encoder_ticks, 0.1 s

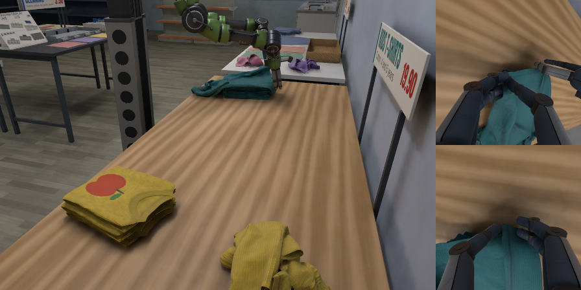R joints -10 17 64 46 -67 82, 602 -52 66, 21 8 -97, 0 -100 -8, 27, tips 0 -23 145, 12 22 146, -12 21 146. L joints 6 11 74 68 -86 72, 572 109 127, 23 -44 -87, -6 -90 44, 0, tips 0 4 145, 12 -7 147, -12 -10 145. Torso joints 777. Base. Camera 412 -1583 504, -5 89 -45, 100 6 0
1936,2243,2771,2569,1284,2981,27,0,-23,145,12,22,146,-12,21,146,2121,2171,2893,2818,1070,2864,0,0,4,145,12,-7,147,-12,-10,145,777,0,0,2048

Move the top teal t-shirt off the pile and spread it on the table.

1908,2245,2781,2494,1296,3032,28,0,-23,146,12,22,147,-12,22,147,2121,2171,2893,2818,1070,2864,0,0,-27,123,12,21,131,-12,13,133,777,0,0,2048
